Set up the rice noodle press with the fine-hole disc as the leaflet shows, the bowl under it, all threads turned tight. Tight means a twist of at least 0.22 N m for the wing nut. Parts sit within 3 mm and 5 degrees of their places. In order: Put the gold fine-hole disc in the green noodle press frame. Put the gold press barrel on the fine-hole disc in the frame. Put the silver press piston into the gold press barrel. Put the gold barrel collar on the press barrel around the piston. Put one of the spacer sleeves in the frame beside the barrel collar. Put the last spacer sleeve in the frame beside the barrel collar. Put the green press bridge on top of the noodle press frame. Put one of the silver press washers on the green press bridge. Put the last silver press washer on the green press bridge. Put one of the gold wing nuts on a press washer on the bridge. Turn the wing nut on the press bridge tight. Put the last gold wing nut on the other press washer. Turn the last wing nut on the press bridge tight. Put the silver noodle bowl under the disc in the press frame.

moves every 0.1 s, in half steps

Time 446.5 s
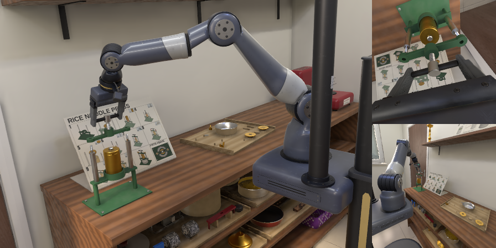C517 R428582529473592528427500431090e527513517

R499504496
hold
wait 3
R504496501
R506496503
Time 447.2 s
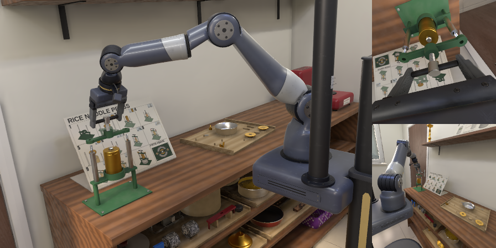C517 R428583528473592528427500431090e526513517

hold
hold
hold
R504502501
R503508503500502500500
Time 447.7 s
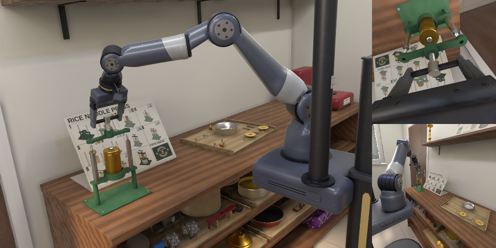C517 R428583529473592528427500431090e527513517

R501510501
R503512500
R503518500
R503524500
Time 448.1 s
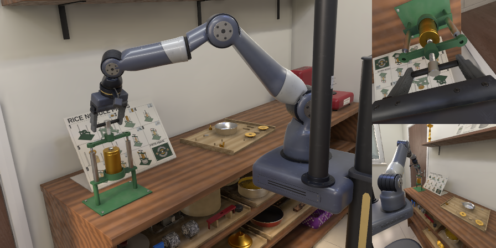C517 R428587529473592528427500432090e526514517

R503522500
R503516500
hold
R504500501
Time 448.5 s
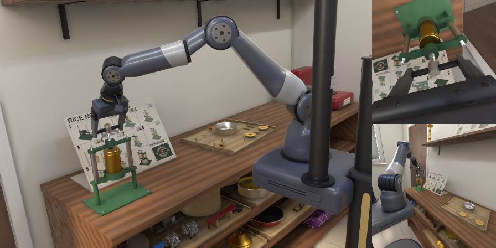C517 R428591529474592528427500432090e525515517

hold
hold
R503498500500500500510
hold
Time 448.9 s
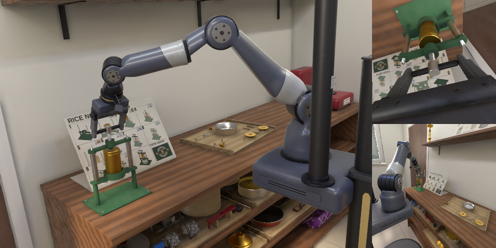C517 R428591529473592528427500432098e525515517

hold
hold
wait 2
R503474500
R506448503
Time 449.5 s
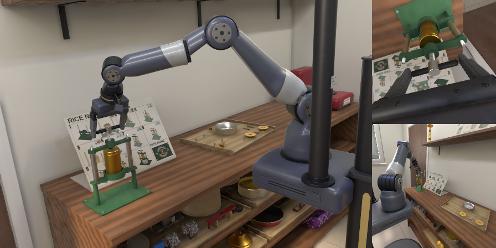C517 R428590529474592528427500432100e525515517

R514426517500504500500
R523418536500506500460
R539418560497508500460
R552424581497510500460
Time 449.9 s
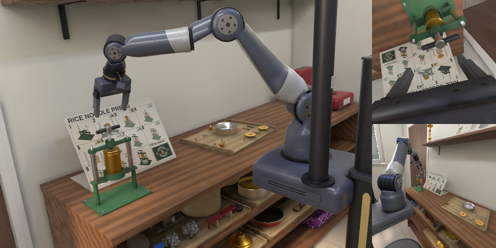C517 R432573537475592529424499435090e531509520

R561438595499512499460
R566454602499514499460
R568470608497514500464
R569482610499514501500
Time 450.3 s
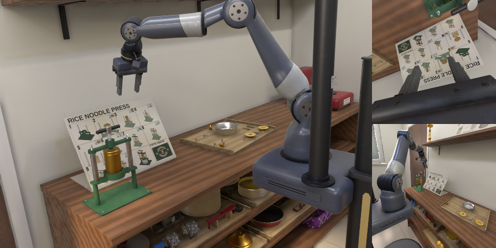C517 R446563559477593529418498442054e542501528

R570492609500514500500
R571496610499514499500
R570498609499514499500
R570500612500516500500
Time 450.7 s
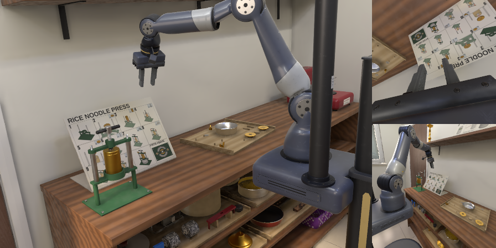C517 R461562582481593530413498451036e550497536

R570506612500516500500
R571512610497516500500
R568518608497516500500
R568524608500516500500
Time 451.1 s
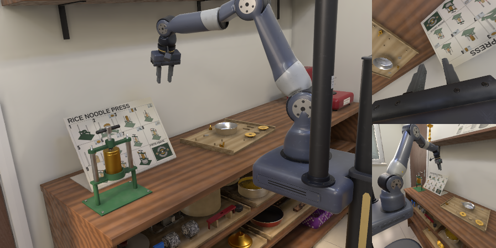C517 R475565607484594530407497462036e555497544

R568532605500516500500
R568540605499516499500
R564548601499514499500
R564556598499516499500
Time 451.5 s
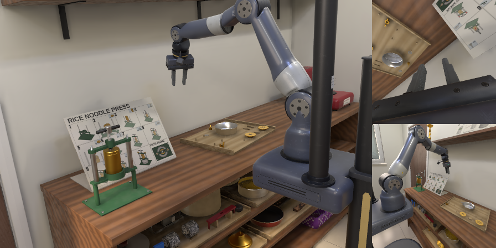C517 R489574629488594531404497473036e556500555

R561560595499516499500
R561566592496514499500
R555574587496514499500
R554584582496516499500
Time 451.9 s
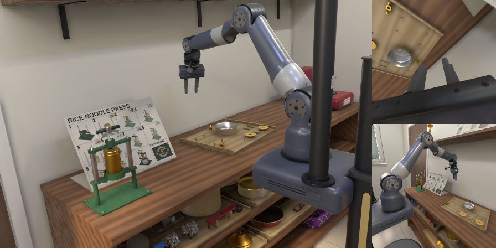C517 R502589650493595529401497484036e555509569

R549592573496514499500
R545598566496512499500
R539604557494512497500
R535608550494512497500
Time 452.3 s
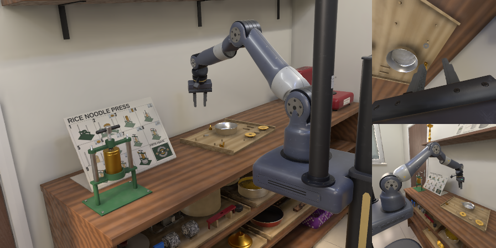C517 R511610665497597525400498494036e554523583

R529608542496512499500
R526600533496510499500
R520586525497508497500
R513566518499506499500
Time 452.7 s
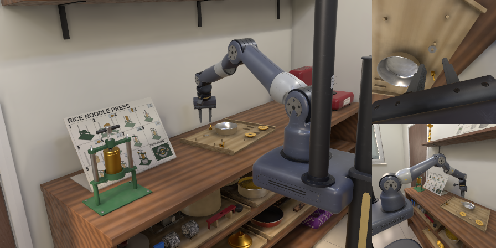C517 R517632673501598521400500502036e553540593

R506536508
hold
hold
hold
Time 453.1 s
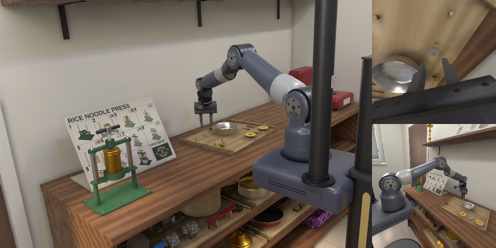C517 R517637674501598521400500503036e553543595

hold
R500498497
R499498496
hold
hold
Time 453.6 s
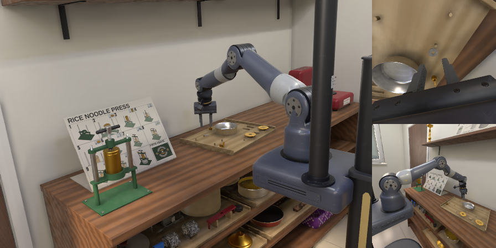C517 R517637674501598521400500503036e553543595

hold
R500524500
R500548503
R499550504
R500536503
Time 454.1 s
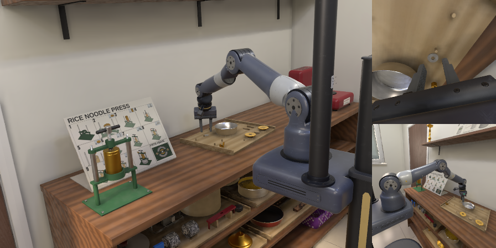C517 R517645675501598521400500503036e552549597

R500524500
R501514499
R501506499
hold
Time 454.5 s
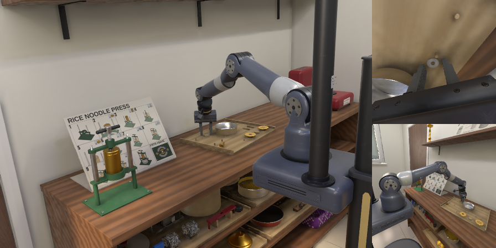C517 R516649675501598521400500503036e551551597

hold
R501500499500500500477
hold
hold
